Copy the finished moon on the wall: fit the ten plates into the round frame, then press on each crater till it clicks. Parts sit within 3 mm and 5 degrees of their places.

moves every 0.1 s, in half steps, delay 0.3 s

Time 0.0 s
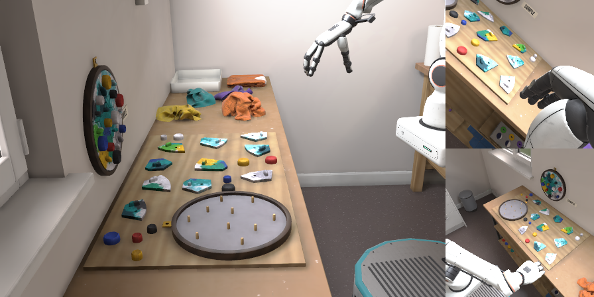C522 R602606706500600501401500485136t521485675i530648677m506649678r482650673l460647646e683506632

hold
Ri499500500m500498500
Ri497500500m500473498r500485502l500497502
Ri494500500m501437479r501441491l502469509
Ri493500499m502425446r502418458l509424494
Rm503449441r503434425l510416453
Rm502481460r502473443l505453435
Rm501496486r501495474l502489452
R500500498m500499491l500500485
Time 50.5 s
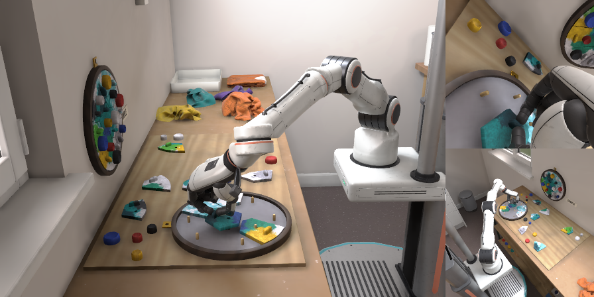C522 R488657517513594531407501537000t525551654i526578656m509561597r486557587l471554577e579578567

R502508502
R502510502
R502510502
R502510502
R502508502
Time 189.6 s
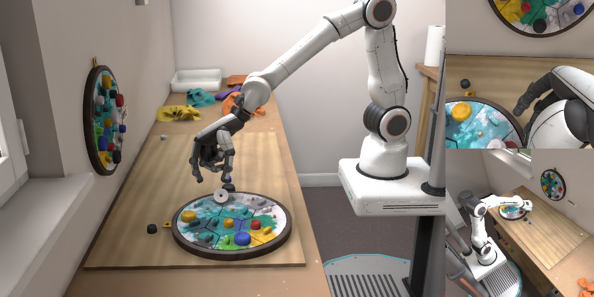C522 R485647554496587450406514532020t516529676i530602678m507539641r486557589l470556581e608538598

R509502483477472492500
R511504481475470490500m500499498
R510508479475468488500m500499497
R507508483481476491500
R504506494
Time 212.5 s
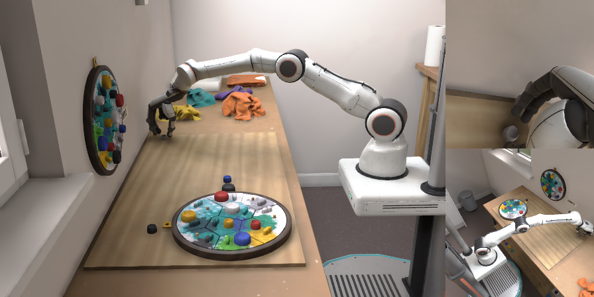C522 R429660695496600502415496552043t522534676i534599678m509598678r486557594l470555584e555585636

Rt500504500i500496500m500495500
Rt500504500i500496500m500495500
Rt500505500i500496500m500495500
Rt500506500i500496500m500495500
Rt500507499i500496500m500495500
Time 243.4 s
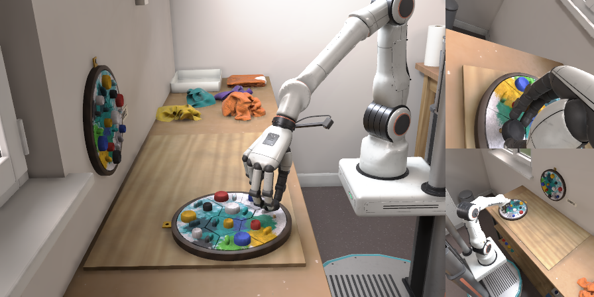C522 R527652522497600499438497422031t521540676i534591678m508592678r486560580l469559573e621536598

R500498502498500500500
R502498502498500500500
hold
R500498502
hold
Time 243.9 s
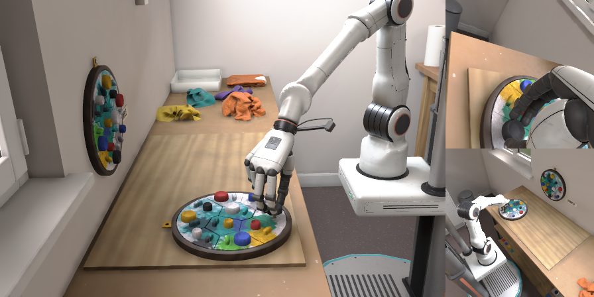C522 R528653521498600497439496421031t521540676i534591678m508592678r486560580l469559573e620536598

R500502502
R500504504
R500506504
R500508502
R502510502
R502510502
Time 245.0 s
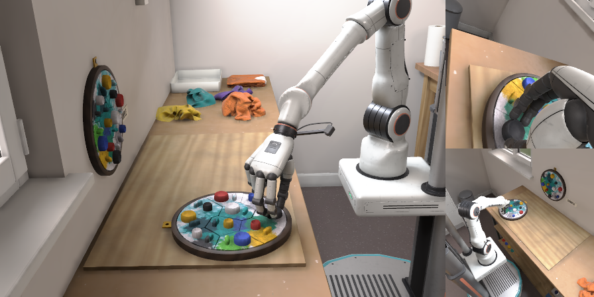C522 R528656521498600497439496421031t521540676i534591678m508592678r486560580l469559573e619536597

hold
hold
Rt503516496i498492498m500492497r499501499l500500499
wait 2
R500502502t503525492i498487496m500488495l501500501
R500504502t503532490i498483495m500484494
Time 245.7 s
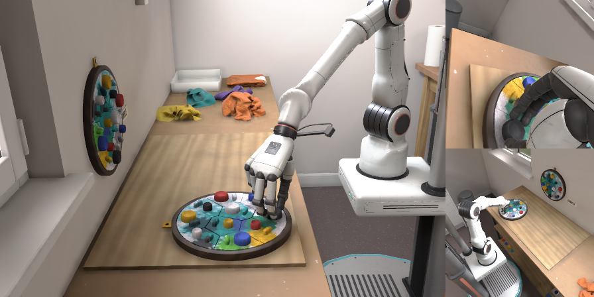C522 R528656521497600497439496421031t522540676i533592678m508592678r486561579l469559572e618536597

R502510504t503532489l501500500
R502516504t503533489i498482495m499484494
R502522504m499484494
R502528504
R502528504
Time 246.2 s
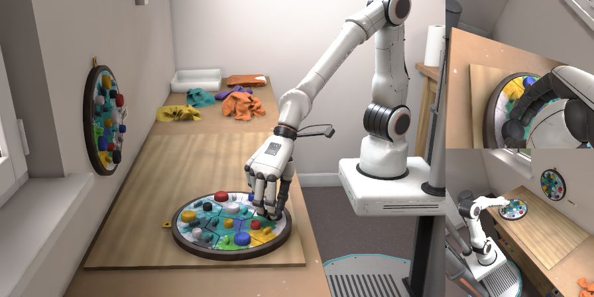C522 R527657521497600497439495421029t522540676i534591678m509592677r485561579l469559572e618536596

R502524504
R502512504
R502502506
R502500504
hold
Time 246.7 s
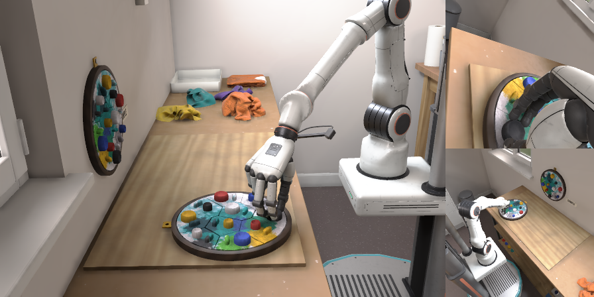C522 R527657521496600496439495421029t522539677i534589678m508591676r485561579l469559572e618536596

hold
R500500504t502526492i498488496m500488496
R500498504t500509498i499496499m500496499
Rt500499500i500501500m500501500l500500501
R500496504t500499500i500501500m500501500l500500501
R500492504t500498500i500501500m500502500l501500500
R500486502t500498500i500501500m500502500l501500500
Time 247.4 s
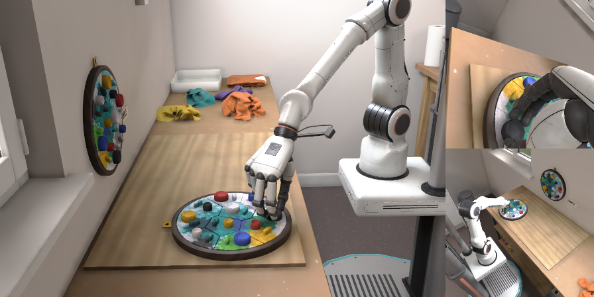C522 R528657521497600497439495421030t522539677i534590678m509591677r485561579l469559572e618536597

R500472502t500495500i500506499m500506500r500499502l501499501
R502456502t499491500i499512500m500512501r500500505l500499502
R502430502t499487500i499516500m500516501r500498505l501496505
R500410500m500510501r500497509l501497508
R500416502i500505500l501500505
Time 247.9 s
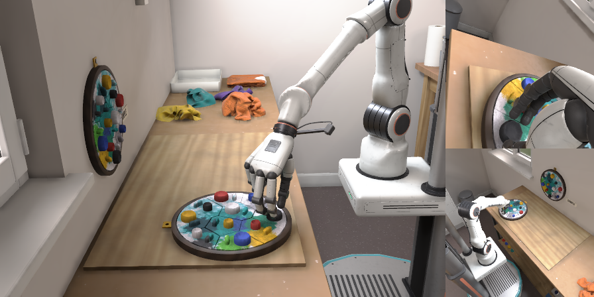C522 R528654521497600497439496421038t522536677i535594678m509596677r485560580l469559573e620536597

R500436502r500499507l501500503
R500462502r500500503l501500502
R500482500r500500502l501499503
hold
Rr500500501l501500502
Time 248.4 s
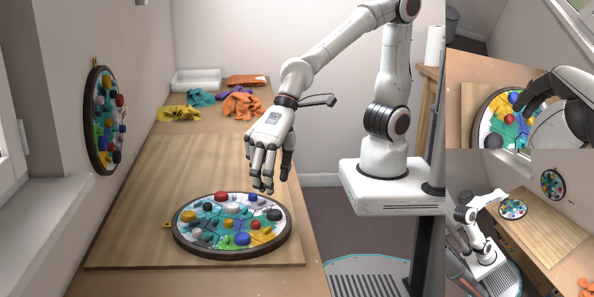C522 R528635521497600497439496421066t521523677i534610678m509610678r485557591l469556581e628536602

hold
hold
hold
hold
hold
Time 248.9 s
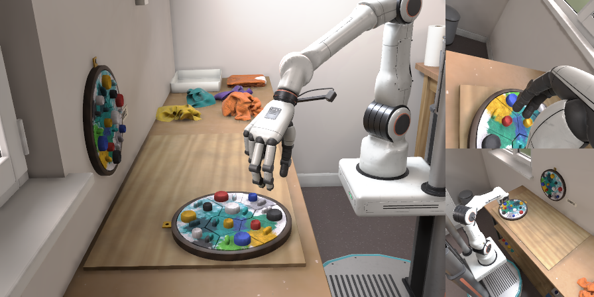C522 R528633521498600497439496421066t521522677i534610678m509610678r486557594l470555584e628536603

hold
hold
hold
hold
hold
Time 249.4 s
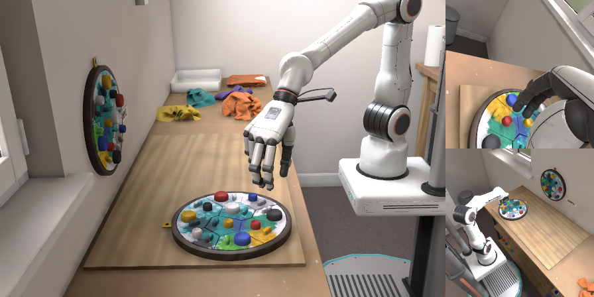C522 R528633521498600497439496421066t521522677i534610678m509610678r486557594l470555584e628536603

done
